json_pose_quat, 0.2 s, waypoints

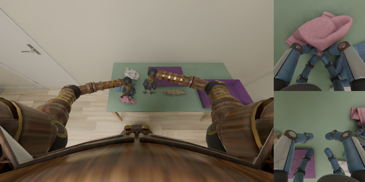R 563 -126 929, 0 0 -100, 71 70 0, 55, tips 0 -38 179, 38 0 179, 0 37 179, -38 0 179. L 550 83 830, 0 0 -100, -16 99 0, 21, tips 0 22 175, 18 -1 173, 0 -18 173, -18 0 173. Base. Head 0 62. Camera 102 0 1786, 46 0 -89, 0 -100 0
{"right": {"position": [0.563, -0.126, 0.929], "rotation": [0.002, -0.386, -0.923, 0.001], "gripper": 0.055, "thumb": [0.000, -0.038, 0.179], "index": [0.038, 0.000, 0.179], "middle": [0.000, 0.037, 0.179], "ring": [-0.038, 0.000, 0.179]}, "left": {"position": [0.550, 0.083, 0.830], "rotation": [0.002, 0.082, -0.997, 0.000], "gripper": 0.021, "thumb": [0.000, 0.022, 0.175], "index": [0.018, -0.001, 0.173], "middle": [0.000, -0.018, 0.173], "ring": [-0.018, 0.000, 0.173]}, "base": [0.000, 0.000, 0.000], "head": [0.000, 1.083]}

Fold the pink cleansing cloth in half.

{"right": {"thumb": [0.000, -0.037, 0.179], "index": [0.037, 0.000, 0.179]}, "left": {"position": [0.549, 0.084, 0.830], "gripper": 0.001, "thumb": [0.000, 0.012, 0.170], "index": [0.005, 0.000, 0.166], "middle": [0.000, -0.004, 0.166], "ring": [-0.004, 0.000, 0.166]}, "head": [0.002, 1.083]}
